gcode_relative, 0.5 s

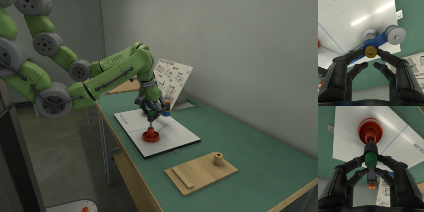R 531 -93 131, 28 25 -93, -66 75 0, 19, tips 18 -17 147, 18 18 147, -18 15 146, -18 -14 146. L 570 125 121, 19 -5 -98, 25 97 0, 25, tips 19 19 147, 18 -21 147, -18 -14 146, -18 14 146. Base. Camera 311 -795 461, 30 88 -38, 95 -31 2

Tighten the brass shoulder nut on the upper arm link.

T1 G91 G1 X0.0 Y0.0 Z0.0 A0.0 B0.0 C0.0 S4.3
T2 G91 G1 X-12.7 Y-10.7 Z-0.6 A0.0 B0.1 C-61.3 S9.1
T2 M100 (thumb) 0.2 -4.7 -1.9
T2 M100 (index) 0.0 5.9 -2.4
T2 M100 (middle) 0.0 6.8 -2.4
T2 M100 (ring) 0.0 -6.7 -2.4
